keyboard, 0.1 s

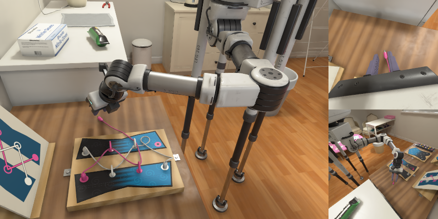R -189 449 615, -41 81 43, 73 1 68, 26. Base. Camera 505, 4 58 82, 100 -6 0

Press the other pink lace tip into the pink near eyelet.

> a1 f1 i1
